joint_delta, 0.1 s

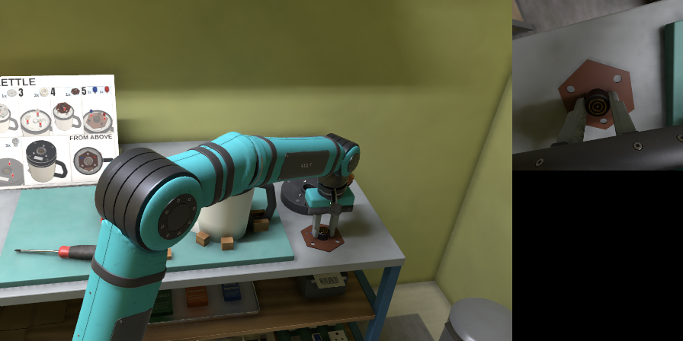R joints 76 17 94 0 70 -52, 244 -725 21, 0 0 -100, 40 92 0, 32. Base. Camera -412 10 811, 67 -51 -54, -57 -82 7

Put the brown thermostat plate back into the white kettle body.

R501499500504498498490 B500500500
